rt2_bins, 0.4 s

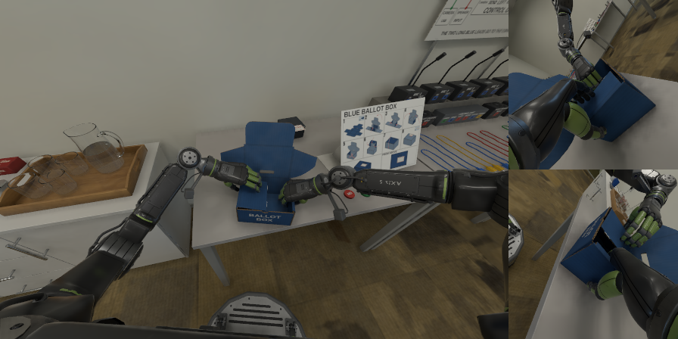R 453 -105 26, 20 9 -98, -4 100 8, 4, tips 12 38 123, 20 56 124, 4 57 124, -13 56 123, -27 57 109. L 472 54 85, 22 -37 -90, 18 93 -34, 68, tips 15 -5 124, 21 -89 125, 4 -88 125, -13 -88 122, -27 -86 110. Base. Head 3 46. Camera 102 5 572, 69 4 -72, 6 -100 0

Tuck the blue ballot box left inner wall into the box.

0 128 128 128 128 128 128 255 128 128 128 128 128 128 128 129 128 128 127 128 127 128 128 128 128 124 136 128 131 93 128 128 129 128 130 128 128 128 128 128 129 127 128 130 128 128 128 128 128 128
